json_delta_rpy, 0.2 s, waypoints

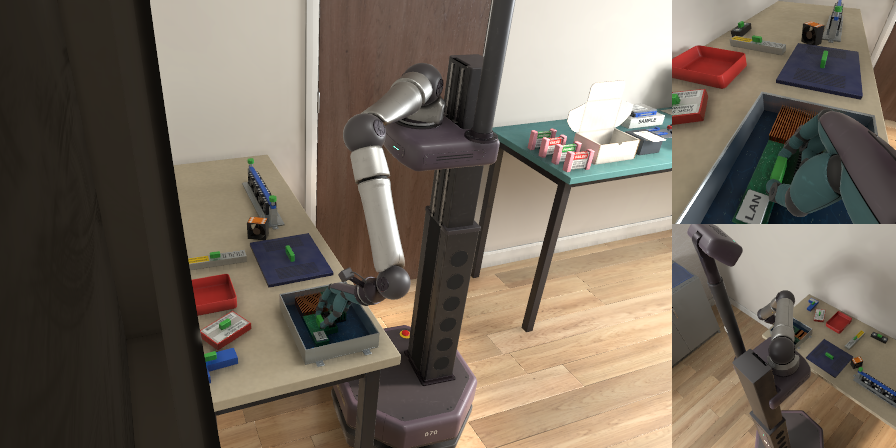R 435 370 892, 56 3 -83, 7 -100 1, 14, tips 15 27 124, 15 67 125, 6 45 63, -10 43 56, -22 42 50. Base. Camera 728 1423 1801, -25 -83 -50, -96 27 3

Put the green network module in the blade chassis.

{"arm": {"position": {"x": -0.2, "y": -0.7, "z": 0.0}, "grip": 0.00, "thumb": {"thumb_x": 0.0, "thumb_y": 1.0, "thumb_z": 0.0}, "index": {"index_x": 0.0, "index_y": -1.0, "index_z": 0.0}, "middle": {"middle_x": 0.0, "middle_y": 0.1, "middle_z": 0.0}, "ring": {"ring_x": -0.2, "ring_y": -0.6, "ring_z": 0.6}, "little": {"little_x": 0.6, "little_y": -0.4, "little_z": 0.3}}, "base": {"forward": -0.1, "left": 0.1, "turn_left": 0.0}}
